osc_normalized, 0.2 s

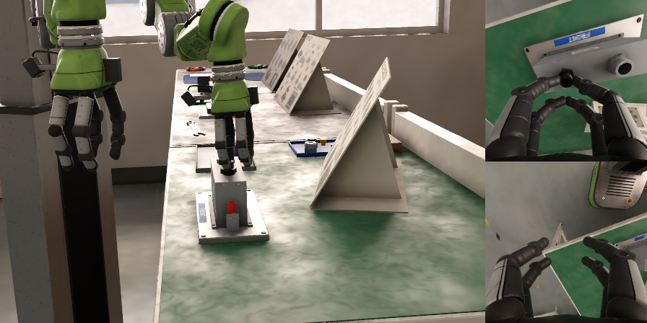R 316 -471 207, 0 1 -100, -11 99 1, 52, tips 18 -34 147, 18 34 146, -18 34 147, -18 -33 146. L 401 -144 124, 7 1 -100, -21 98 -1, 13, tips 18 14 146, 18 -15 146, -18 -5 143, -18 5 143. Base. Camera 843 -1201 412, -37 90 -24, 93 37 -3

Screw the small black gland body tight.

[0.000, 0.000, 0.000, 0.000, 0.000, 0.000, 0.18, 0.000, 0.000, 0.000, 0.000, 0.000, 0.000, 0.000, 0.000, 0.000, 0.000, 0.000, 0.000, -0.005, -0.042, 0.005, -0.003, 0.002, -0.657, 1.00, 0.000, 0.000, 0.000, 0.000, 0.000, 0.000, 0.000, 0.000, 0.000, 0.000, 0.000, 0.000, 0.000, 0.000, 0.000]
